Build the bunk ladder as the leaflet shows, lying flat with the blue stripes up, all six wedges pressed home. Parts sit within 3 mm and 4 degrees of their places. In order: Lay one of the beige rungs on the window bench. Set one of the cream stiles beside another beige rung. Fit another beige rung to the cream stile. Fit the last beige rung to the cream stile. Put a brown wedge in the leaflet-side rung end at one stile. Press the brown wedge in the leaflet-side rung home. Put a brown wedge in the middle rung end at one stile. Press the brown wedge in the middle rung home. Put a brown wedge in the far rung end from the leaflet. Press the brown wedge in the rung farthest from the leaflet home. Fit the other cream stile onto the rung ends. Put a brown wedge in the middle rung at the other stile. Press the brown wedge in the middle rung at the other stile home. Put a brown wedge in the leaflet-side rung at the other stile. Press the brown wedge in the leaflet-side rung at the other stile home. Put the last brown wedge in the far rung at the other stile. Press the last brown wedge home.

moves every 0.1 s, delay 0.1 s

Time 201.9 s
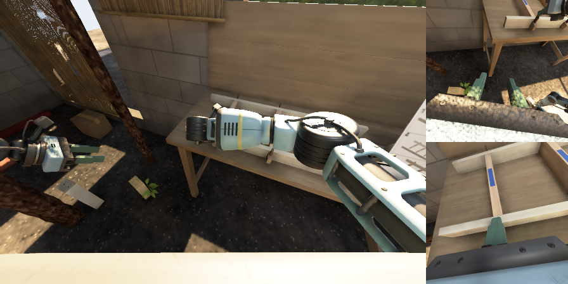C548 R509605367527569567592501462000e565550302 L406595327550571549570500429045e357542226 E500548

R530475479499486500540
R536477479499484500535
R538481478499482500500
R538484478499482500500
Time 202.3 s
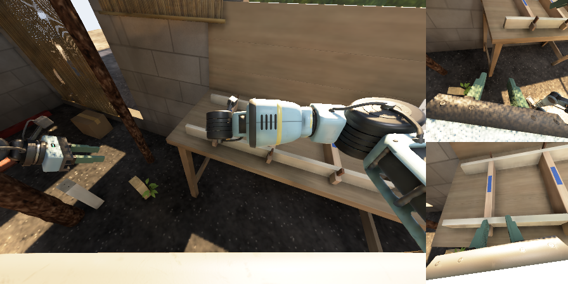C548 R519595360515569571598500479043e584544301 L406595327550571550570500429045e357543226 E500548

R538485478499482500500
R538487479499481500500e561487467
R539488479499482500500e559488461
R539489478499482500500e554492456
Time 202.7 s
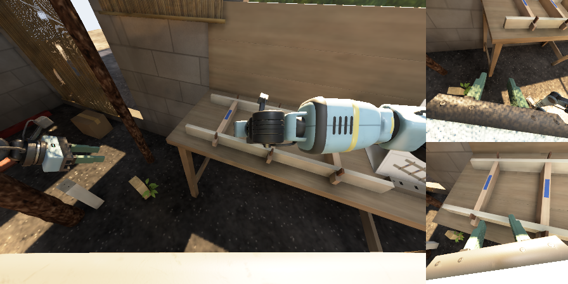C548 R536589351495569572600500507050e612539289 L406595327550571550570500429045e357543226 E500548

R538490478499482500500e549494452
R538491479499482500500e546496447
R538491479499482500500e541498444
R538491479499482500500e534500444
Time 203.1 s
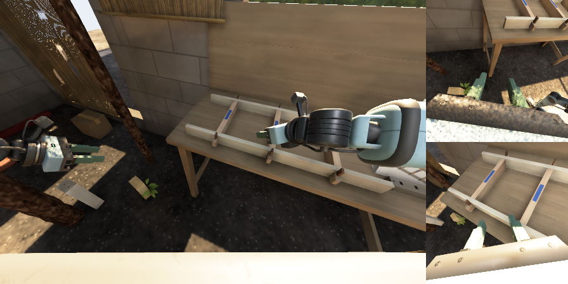C548 R553584341476570567594500534050e634536268 L406595327550571550570500429045e357543226 E500548

R538491478499482500500e527502445
R538491479500482500500
R537492481500483500500
R530495484500486499500
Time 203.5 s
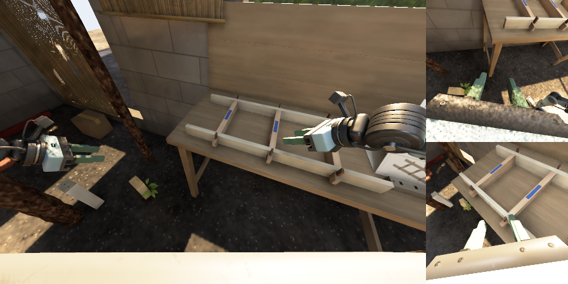C548 R572580330457570557580500560050e647538240 L406596327550571550570500429045e357543227 E500548

R521495488500489499500
R511498493499493500500
hold
hold
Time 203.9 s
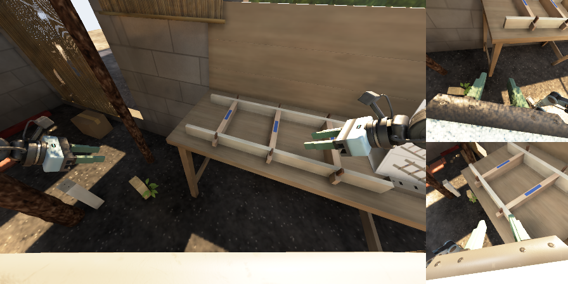C548 R580578326450570550571500570050e648539233 L406596327550571550570500429045e357543227 E500548

hold
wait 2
R500500499
hold
hold
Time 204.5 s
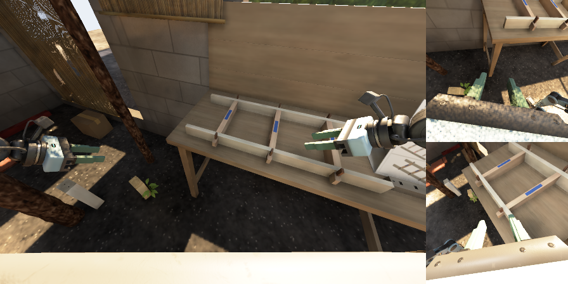C548 R579578325450571550571500570050e648539233 L406596327550571550570500429045e357543227 E500548

hold
hold
hold
hold
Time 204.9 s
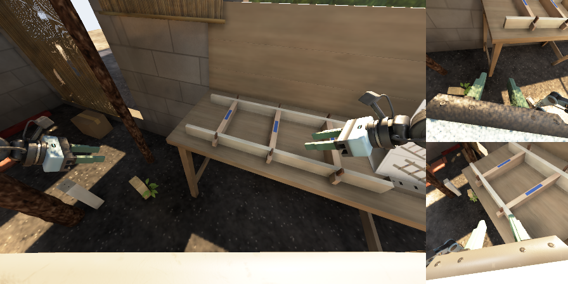C548 R579578325450571550571500570050e648539233 L406596327550571550570500429045e357543227 E500548

hold
hold
hold
hold
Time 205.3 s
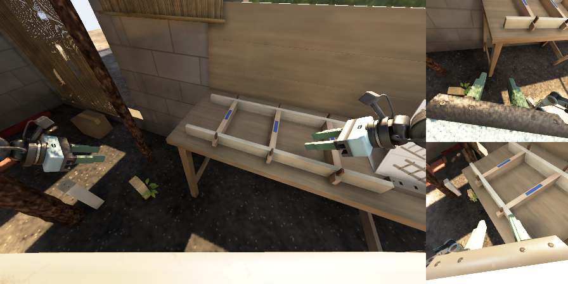C548 R579578325450571550571500570050e648539233 L406596327550571550570500429045e357543227 E500548

done
